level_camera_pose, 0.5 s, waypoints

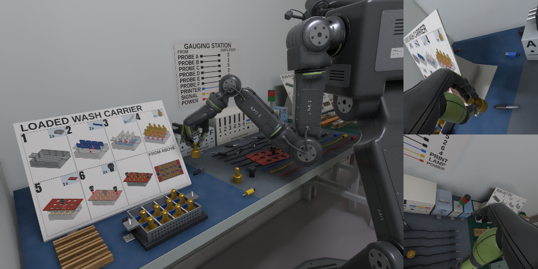R 413 31 1159, 0 100 0, -15 0 99, 96, tips 15 -12 123, 21 106 124, 4 106 125, -13 107 122, -28 104 102. L -35 271 807, -7 100 1, 99 7 -7, 5, tips 15 -38 124, 23 -57 125, 6 -58 124, -10 -42 56, -22 -41 51. Base. Camera 394, -2 29 96, 100 6 0
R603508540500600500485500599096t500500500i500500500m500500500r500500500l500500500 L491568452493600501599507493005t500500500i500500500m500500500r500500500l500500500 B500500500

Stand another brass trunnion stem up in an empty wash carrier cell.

R603508539 L485567423493600501599507491000t501488495i499507497m500507497
